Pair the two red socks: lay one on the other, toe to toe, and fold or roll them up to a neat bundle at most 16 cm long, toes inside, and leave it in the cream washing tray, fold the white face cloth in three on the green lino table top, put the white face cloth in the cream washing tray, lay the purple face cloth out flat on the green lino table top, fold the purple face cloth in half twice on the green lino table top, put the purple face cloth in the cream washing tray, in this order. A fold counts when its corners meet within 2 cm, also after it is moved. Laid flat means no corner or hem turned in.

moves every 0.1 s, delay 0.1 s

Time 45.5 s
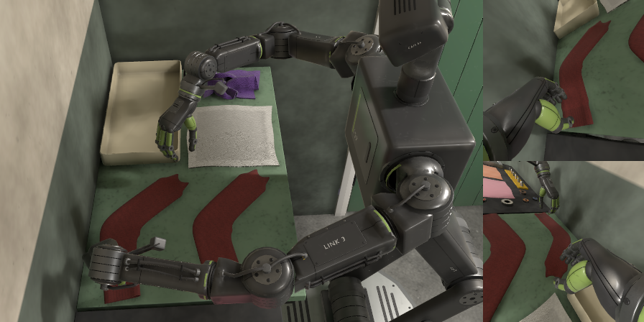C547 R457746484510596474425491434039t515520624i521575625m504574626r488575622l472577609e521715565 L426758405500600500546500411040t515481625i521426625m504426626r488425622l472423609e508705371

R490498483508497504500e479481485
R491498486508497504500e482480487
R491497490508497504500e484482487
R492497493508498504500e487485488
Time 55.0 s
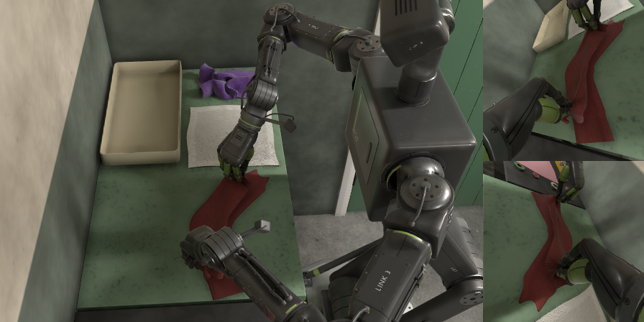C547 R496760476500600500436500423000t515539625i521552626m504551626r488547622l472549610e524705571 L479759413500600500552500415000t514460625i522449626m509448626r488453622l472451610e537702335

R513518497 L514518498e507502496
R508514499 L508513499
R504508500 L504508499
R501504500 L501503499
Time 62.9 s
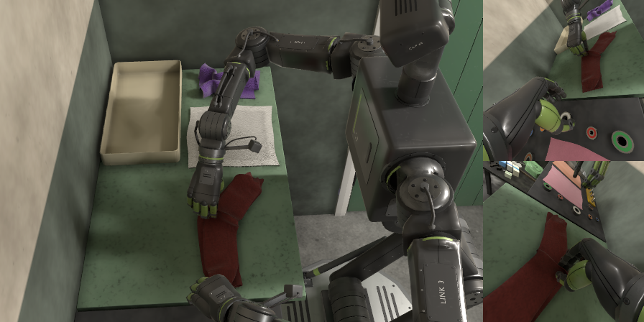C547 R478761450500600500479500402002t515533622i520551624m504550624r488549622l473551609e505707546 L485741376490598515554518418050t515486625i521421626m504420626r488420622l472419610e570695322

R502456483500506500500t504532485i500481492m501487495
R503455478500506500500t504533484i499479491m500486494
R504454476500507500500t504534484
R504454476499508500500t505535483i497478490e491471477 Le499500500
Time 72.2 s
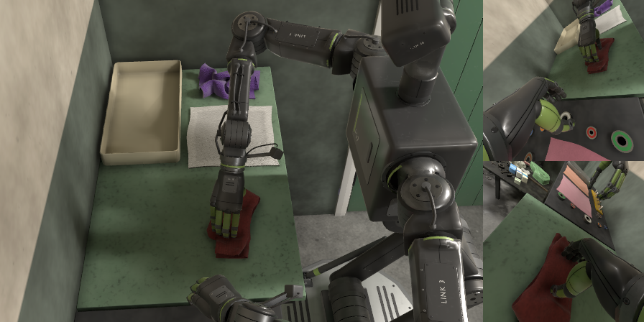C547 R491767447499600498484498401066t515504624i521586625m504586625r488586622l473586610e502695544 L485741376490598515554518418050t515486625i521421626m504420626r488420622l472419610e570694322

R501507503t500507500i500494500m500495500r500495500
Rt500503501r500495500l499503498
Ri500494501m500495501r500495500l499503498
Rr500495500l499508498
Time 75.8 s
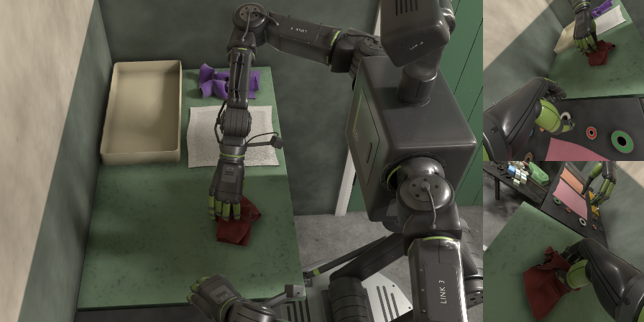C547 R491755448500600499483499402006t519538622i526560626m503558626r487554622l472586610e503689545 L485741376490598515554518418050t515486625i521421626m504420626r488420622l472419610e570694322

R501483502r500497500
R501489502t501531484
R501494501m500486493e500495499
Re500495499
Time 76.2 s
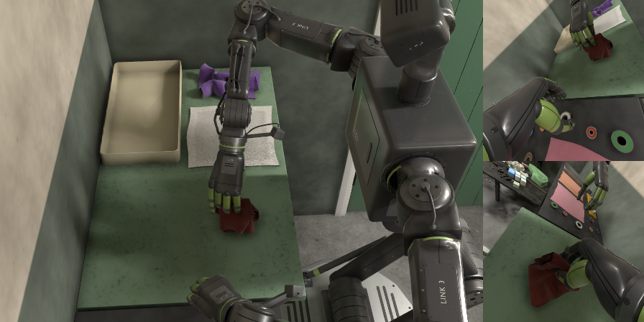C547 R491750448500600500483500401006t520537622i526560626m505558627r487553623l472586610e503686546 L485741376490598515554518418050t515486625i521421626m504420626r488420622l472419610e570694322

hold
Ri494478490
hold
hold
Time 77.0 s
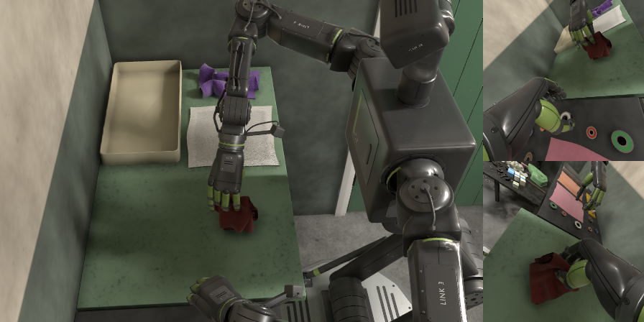C547 R491747449500600500481500402006t520537622i526559626m504558626r487553623l472586610e504683547 L485741376490598515554518418050t515486625i521421626m504420626r488420622l472419610e570695322

R496461515500509500500
R493460521500510500500
R490465527500511500500e517482521
R486475535500510500500t501532484
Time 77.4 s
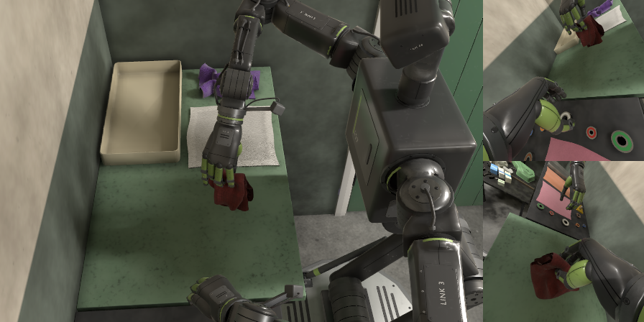C547 R488733456500600500468500405006t519537622i527559626m503558626r487553623l472586610e508678552 L485741376490598515554518418050t515486625i521421626m504420626r488420622l472419610e570695322

R483486542500509500500
R481493546500509500500
R481493547500509500500r500497499
R481494547501509500500
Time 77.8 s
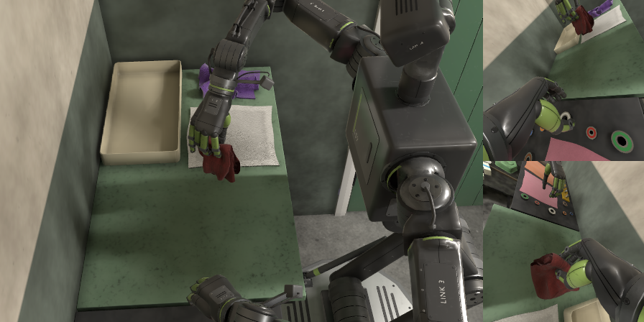C547 R480727474500600499455499411006t519537622i527559626m503558626r487553623l472586610e518676565 L485741376490598515554518418050t515486625i521421626m504420626r488420622l472419610e570694322

R480494548501510500500e524504521
R481494547500509500500e523503518
R480494547500509500500e521505516
R481495545500509500500e517505512
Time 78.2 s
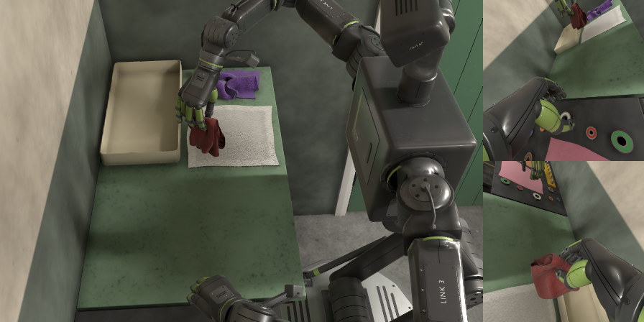C547 R471725494500600499443499418006t518537622i527559626m503558626r487552623l472586610e529679574 L485741376490598515554518418050t515486625i521421626m504420626r488420622l472419610e570695322

R483495542501508500500e515503510
R488495532501506500500m502485493
R492496520500504500500
R496498510
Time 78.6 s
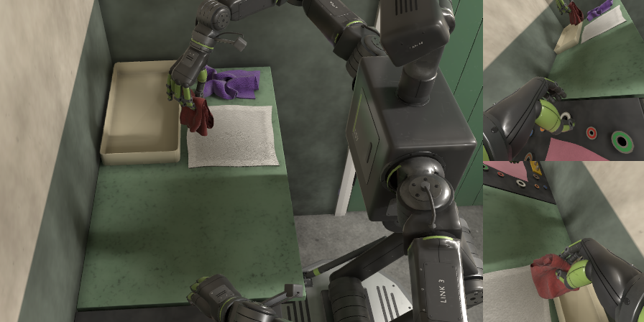C547 R464723510500600500434500425006t518537623i527559626m504558627r487552623l472586610e535681579 L485741376490598514554518418050t515486625i521421626m504420626r488420622l472419610e570695322

hold
hold
hold
hold
hold
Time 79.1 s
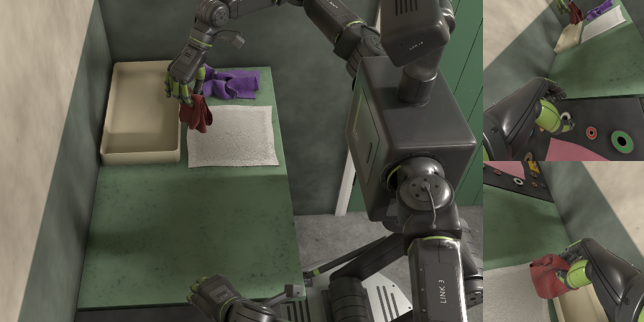C547 R464723512500600500434500425007t518537623i527559626m505559627r487552623l472586610e536681579 L485741376490598515554518418050t515486625i521421626m504420626r488420622l472419610e570695322

R501499499
hold
hold
hold
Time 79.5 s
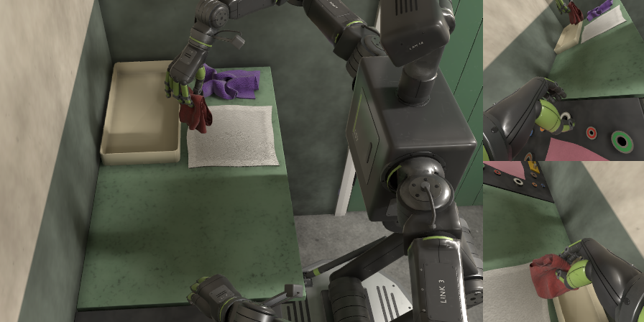C547 R464723511500600500434500425007t518537623i527559626m505559627r487552623l472586610e536681579 L485741376490598514554518418050t515486625i521421626m504420626r488420622l472419610e570695322

hold
hold
R497499507500503501500
R492499516499506503500
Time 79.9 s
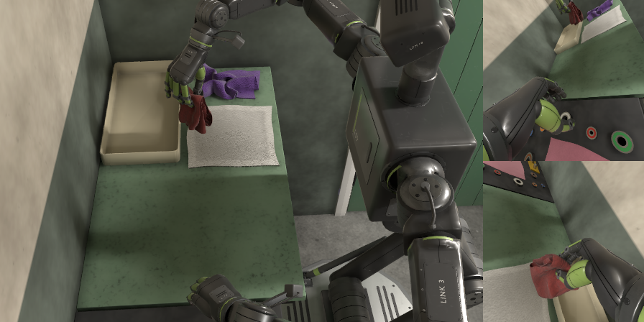C547 R463723512500600500434500425007t518537623i527559626m505559627r487552623l472586610e536681579 L485741376490598514554518418050t515486625i521421626m504420626r488420622l472419610e570695322

R484499528498510504500
R478500538497513505500
R475500542497515507500
R473500545497516507500
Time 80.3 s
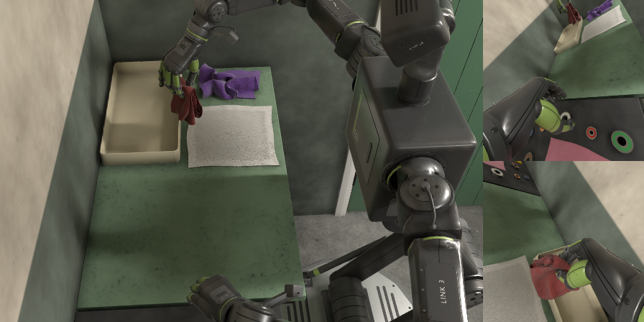C547 R456723522495600497424494435007t518537622i527559626m505559627r487552623l472586610e539683581 L485741376490598515554518418050t515486625i521421626m504420626r488420622l472419610e570695322

R472500546497516507500
R472501545497516507500i493478491e505500502
R473500544497517507500e502501501
R472499545497517508500e500502500
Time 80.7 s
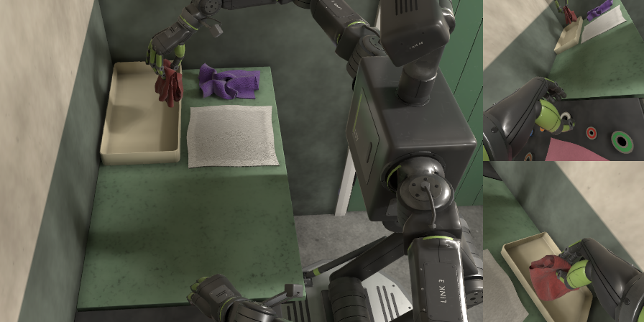C547 R443724542484599495412483456006t517537622i528558626m505559628r487552623l472586610e542685583 L485741376490598514554518418050t515486625i521421626m504420626r488420622l472419610e570694322

R473501544498516507500t503533483m499483492
R472500543498516507500r501497499
R471502541497516507500
R470505539498515507500t505534483r501496499
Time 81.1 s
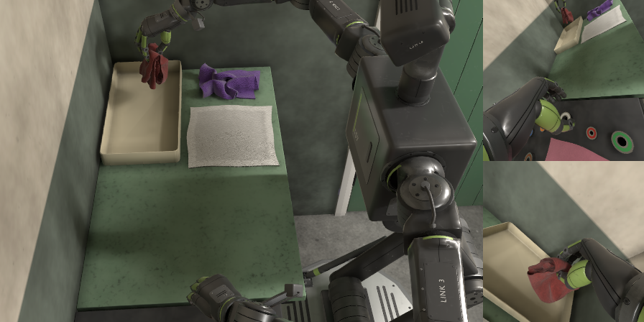C547 R430724562473596496406472480005t515537623i530556625m503559628r487553623l472586610e540686582 L485741376490598514554517418050t515486625i521421626m504420626r488420622l472419610e570694322

R469512534499512506500
R468519528500510505500
R473526519500507503500
R480531511500505502500m503483492
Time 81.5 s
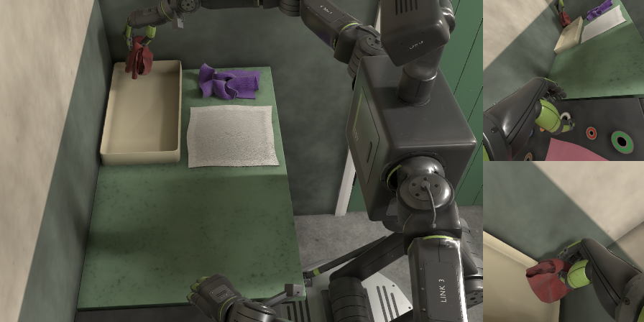C547 R416729578464593500407464499005t514537623i530555625m502559628r487552623l472586610e531689577 L485741376490598514554517418050t515486625i521421626m504420626r488420622l472419610e570694322

R490535505
R498536501e492516493
R507532500500500499500m500482491e499509498
R514527500500500498500
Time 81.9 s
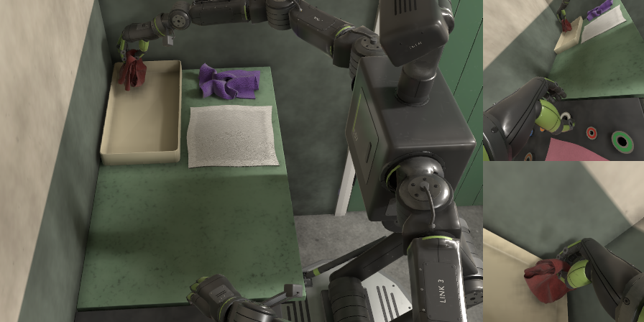C547 R410745581463593501407463504005t515538623i530555625m506560628r487552623l472586610e524696572 L485741376490598514554517418050t515486625i521421626m504420626r488420622l472419610e570695322

R519521500500500496500
R523519500500500494500
R522515500500500494500
R520514501500500493500
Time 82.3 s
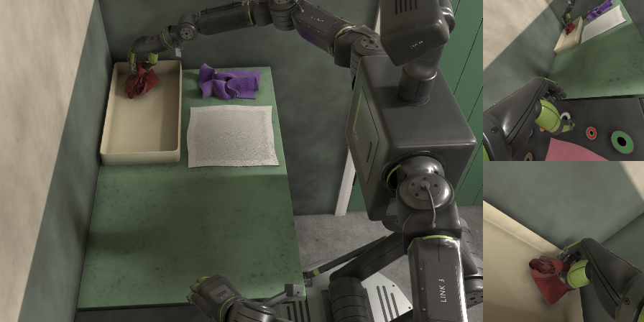C547 R417755581468595501405468504005t515538623i530555625m505560628r487552623l472586610e528697575 L485741376490598514554517418050t515486625i521421626m504420626r488420622l472419610e570694322

R518513501500500492500
R515512500500499492500
R511509500500500494500
R508506500500500496500
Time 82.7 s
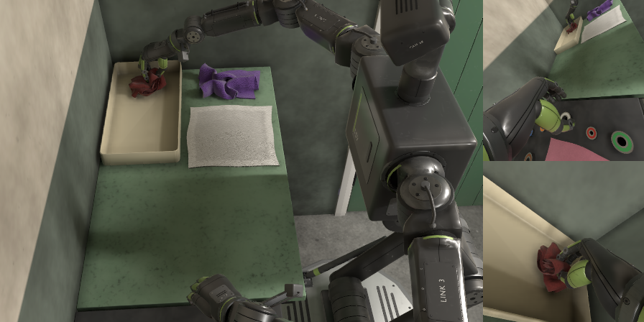C547 R425761582479598501402479503005t515537623i530555625m505559628r487552623l472586610e531697577 L485741376490598514554517418050t515486625i521421626m504420626r488420622l472419610e570694322

hold
R503503500
hold
hold
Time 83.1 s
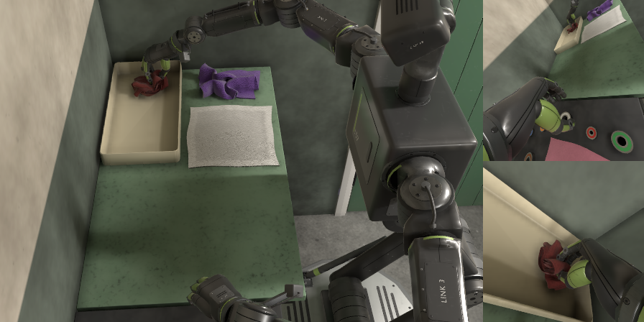C547 R427763582482598501402482503005t515537623i530555625m505559628r487551623l472586610e531697577 L485741376490598515554518418050t515486625i521421626m504420626r488420622l472419610e570694322

R503501500 Lt500497500i500503500m500503500r500502500l500501500
R504500500500500499500t504528487i490486494m499487494r500501499l500498500 Lt500494499m500502499r500505500l500505500
R503500500t502508497i491499498m499500497r500506499l500497500 Lt501482497i500509499m500505499l500504500
R503499500t501488501i493514500m499511498r500519500l499496500 Lt500495499i500503499m500502499
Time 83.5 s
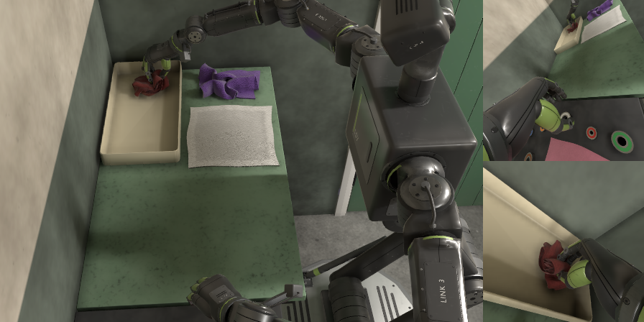C547 R428762582482598501402482504006t514537623i526557626m504559628r487552623l472584610e532696577 L485741376490598514554518418043t515482624i521424626m504423625r488423622l472422610e570694322

R502498500t502482501i497517499m501512498r500520499l500494500 Lt501485497i500509498m500506499
R502496500t501481501i498517499m500515498r501516499l500494499 Lt499507502i500498501m500501501
R502495499i498512499m500512499r501508499 Li500497501
R502494500t500497500i498508500m500506500r500503500 Lt499510502
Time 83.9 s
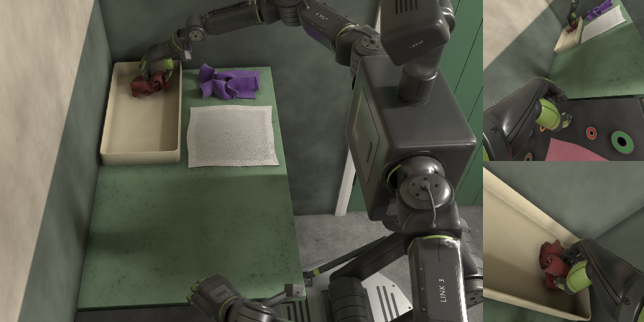C547 R428762582483598501402483503040t515519624i521575625m504574625r488573622l472577609e533696578 L485741376490598514554517418031t515473623i521429625m504427625r488425622l472423609e570694322

R502493500i499503500m500500501
R502491500t500508500i501499501m500499501r500498500l500498500
R502487500t501516498i501492500m500497500
R502484499t502525494i501487499m500495499 L500499500500499500500
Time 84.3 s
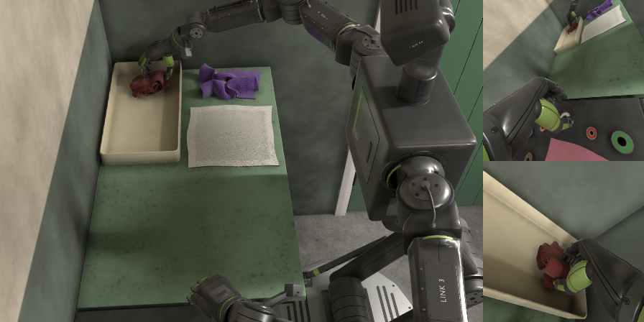C547 R429759582483598501402483503041t515521624i520579625m504576625r488574622l472576609e534695579 L485741376490598514554517418040t515480625i521425626m504426626r488425622l472423609e570694322

R502486498t502521494i500488498m500494498r500498500l500498500 L497500504499497499500
R502489499t500508498i500493499m500495499r500496500l500496500 L493501510499495499500
R503488498t499497502i500499500r500495500l501495500 L486502519498491499500
R503484497t499493503i500501501m500499501r500496500 L481502526497487498500
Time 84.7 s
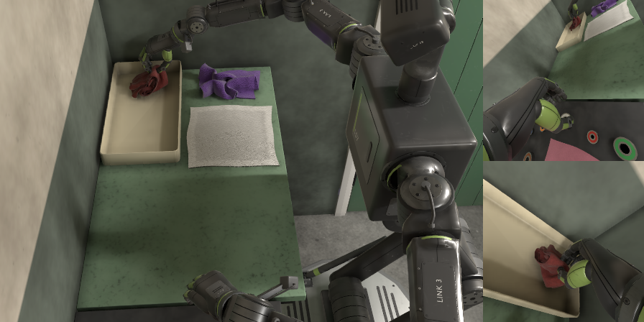C547 R429754581483598501402483503011t517542620i521566624m504570624r488570622l472572609e535693580 L483742379491599513559516421040t515480625i521425626m504426626r488425622l472423609e568695322

R503481497t499493503i500502501r500497500l500497500 L478502531497485497500
R503481494t499481503i500508501m500505501r500507500l500507500e503491502 L476502532497483498500e463500510
R503484486500498499500 L477502534498483498500e462499513
R502488475500496499500 L478501537498483499500e460500516
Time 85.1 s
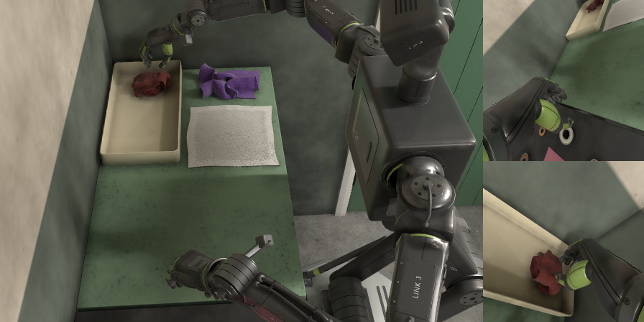C547 R430746579483598501402483503029t515528624i521571625m504572625r488571622l472573609e537690581 L472743393493600506576510436040t515480625i521425626m504426626r488425622l472423609e555696326

R500495463500494498500l500502500 L480502539499483499500
R499500454501492497500 L481502540499483499500
R498500448501491497500 L481501542500483499500
R498501447500491496500 L481501542500483499500
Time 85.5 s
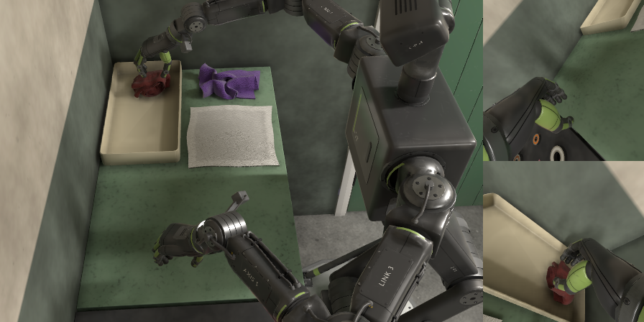C547 R430745559487599500401487491040t515520624i521575625m504575625r488575622l472577609e534688579 L462744413495600503591506459040t515480625i521425626m504426626r488425622l472423609e531697338

R498501448500491496500e480496487 L482501542500483499500
R498501447501491497500e479494485 L483501543500483499500
R498500448501491497500e478495484 L483502542499483499500e463500547
R499500448500491497500e477497482 L482502541499483499500e467498550
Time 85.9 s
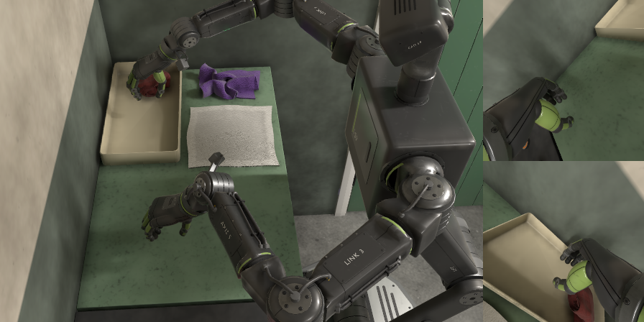C547 R429746540492600500403492479040t515519624i521575625m504575625r488575622l472577609e527687574 L455745429497600502598504481040t515480625i521425626m504426626r488425622l472423609e518699352

R498500448500491497500e476497479 L482500541500484499500
R498501448501491497500e476498477 L483501541500484499500
R499501449501491497500e477498476 L483501540500484499500
R499501454500492497500 L485501536499486499500
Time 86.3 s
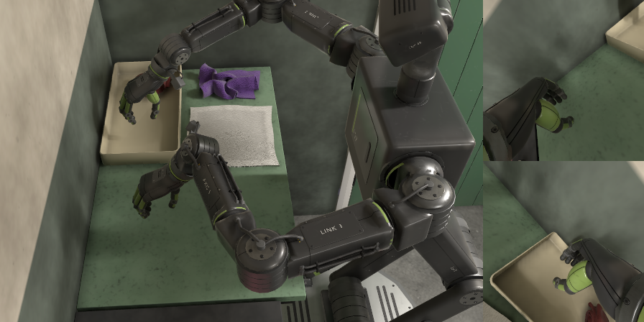C547 R428747517497600500406497466040t515519624i521575625m504575625r488575622l472577609e518685566 L447746447499600500600501506040t515480625i521425626m504426626r488425622l472423609e505698375

R499500465500494498500 L490500527499490500500
R500499477500496499500 L494499517500493500500
R502499488 L498499507
hold
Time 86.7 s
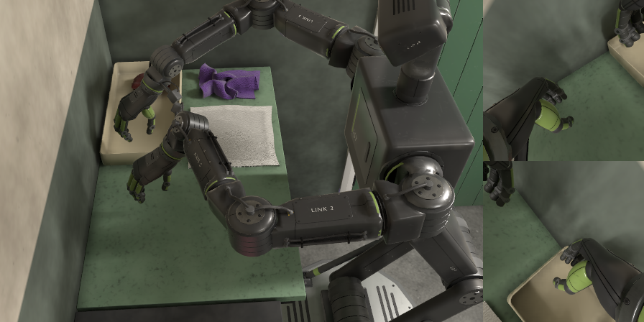C547 R427748504500600500409500458040t515519624i521575625m504575625r488575622l472577609e511685558 L442747458501600500598499520040t515480625i521425626m504426626r488425622l472423609e502698394

hold
hold
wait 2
L501499498
R501498499 L501499497
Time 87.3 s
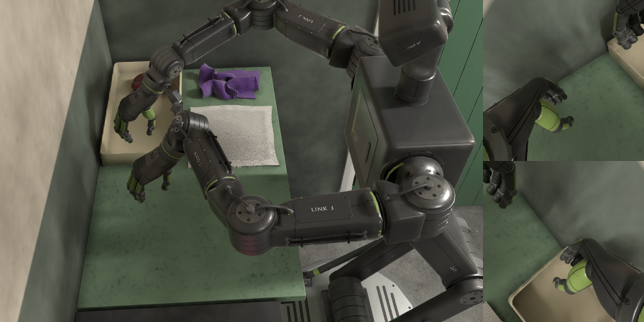C547 R427748504500600500409500458040t515519624i521575625m504575625r488575622l472577609e511685558 L442747458500600500598500520040t515480625i521425626m504426626r488425622l472423609e501698394

hold
hold
hold
B497499496
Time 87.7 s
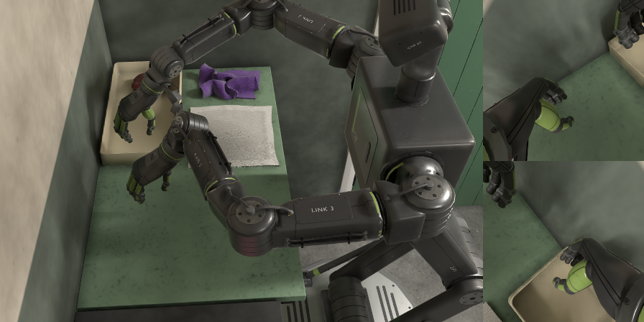C547 R427748504500600500409500458040t515519624i521575625m504575625r488575622l472577609e511685558 L442747458500600500598500520040t515480625i521425626m504426626r488425622l472423609e502699394

B488497484
B475494466
B463492450
B456490441
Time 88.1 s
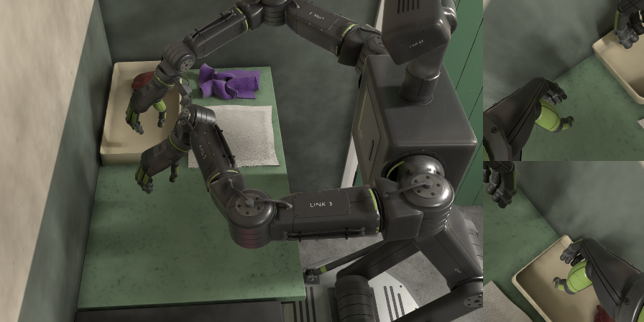C547 R441748520500600500406500467040t515519624i521575625m504575625r488575622l472577609e530685568 L451748473501600500599499511040t515480625i521425626m504426626r488425622l472423609e506698404

B453490439
B458491445
B467493456
L494502495 B480495472
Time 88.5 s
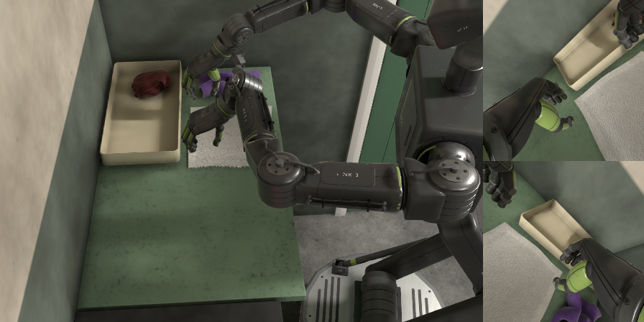C547 R471747547499600499402499482040t515519624i521575625m504575625r488575622l472577609e560685578 L475746499500600499600500495040t515480625i521425626m504426626r488425622l472423609e514698420

B493498490
hold
hold
hold
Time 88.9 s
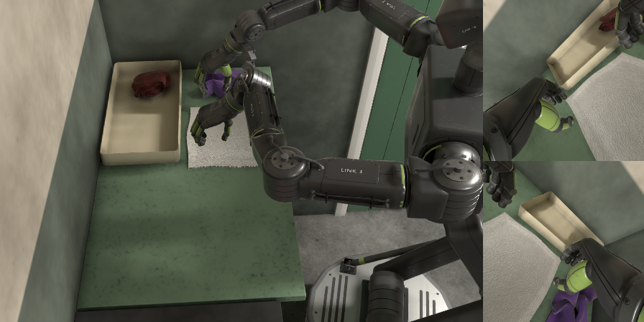C547 R476748551500600500401500485040t515519624i521575625m504575625r488575622l472577609e571686580 L477747503501600500600499492040t515480625i521425626m504426626r488425622l472423609e518699425

R505497500500500500500
hold
R503497499
hold
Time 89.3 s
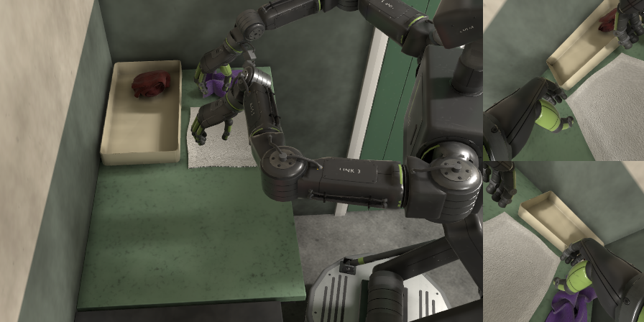C547 R476748552500600500401500485040t515519624i521575625m504575625r488575622l472577609e571685581 L478747503500600500600500492040t515480625i521425626m504426626r488425622l472423609e517698425

hold
hold
R501505499 L502506499
R502513499500500501500 L503514499500500501500
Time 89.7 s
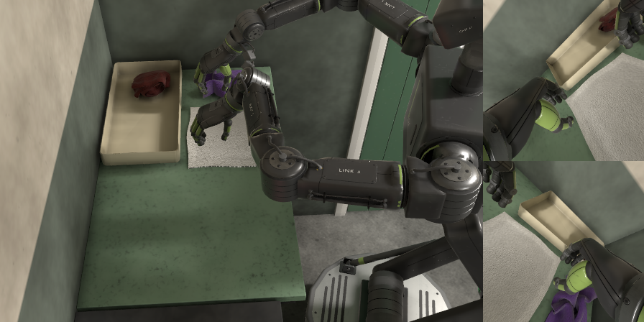C547 R476748551500600500401500485040t515519624i521575625m504575625r488575622l472577609e571685580 L477747503500600500600500492040t515480625i521425626m504426626r488425622l472423609e518698425

R502523499 L502523498500500502500
R501529499500500502500 L502528498501500502500
R501531499 L502530498
R501528499 L502527498500501501500
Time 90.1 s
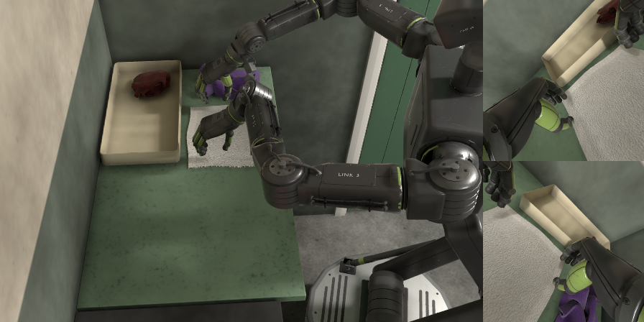C547 R476759552498600499401498485040t515519624i521575625m504575625r488575622l472577609e571690580 L478758503498600500600502493040t515480625i521425626m504426626r488425622l472423609e518704425

R502521499e495508496 L501521499
R502514498 L501515499501500501500
R501508499 L501509499
R501506499 L501506498
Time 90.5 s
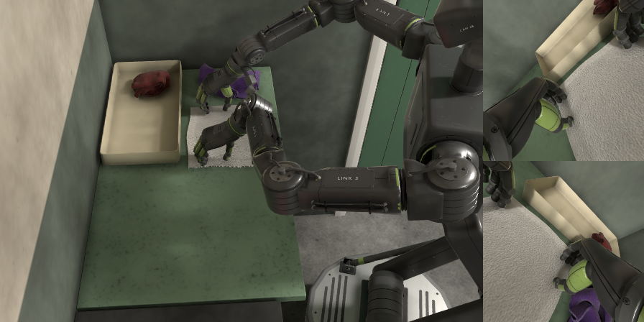C547 R476768552498600499401498485040t515519624i521575625m504575625r488575622l472577609e569694579 L478767503497600501600503492040t515480625i521425626m504426626r488425622l472423609e519709425

R501505499 L501504498
R501505499500500500500 Lt500501500
hold
Ri501500501
Lt500502500
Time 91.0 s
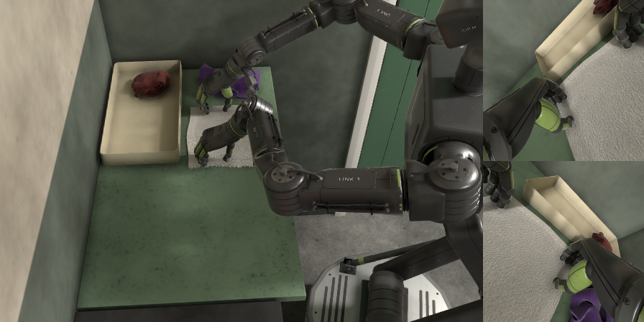C547 R476768552497600499401497485040t515519624i521574625m504574625r488575622l472577609e569695579 L478767503497600501600503492040t515480624i521425626m504425625r488425622l472423609e520710425

R502504499m500500501 Li501501499
R502503499
Li501501500
Lm501500500
Rt501501501
Lt501502501
Rt501505501i500493500m500494500r500495500l500494500 Lt500497501i499505500m500505500r500505500l500504500
Rt500506500
Rt500507499i500493499m500494499r500495500l500494500 L501503499t500496500i499505500m499505500r500505500l500504500
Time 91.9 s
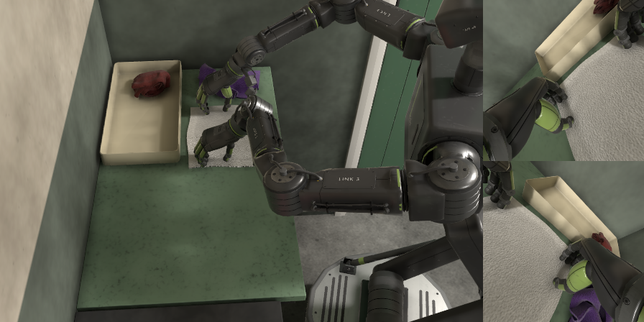C547 R476768552497600500401497485039t515519625i521573626m504573626r488574622l472576609e569695579 L478767503497600501600503492038t515480624i522427625m505427625r488426622l472424610e520710425

Rt500508499i500492499m500494499r500495500l500495500 Lt500495500i500505500m499505500r500505500l500504500
Rt501503500m500494500r500495500l500495500 Lt501494500i500505500m500505500r500505500l500505500
Rt501502499r500495500l500495500 Li500505500m500505500r500505500l500505500
Ri500495500m500495500r500495500l500495500 Lt501498500i500506500m500505500r500505500l500505500
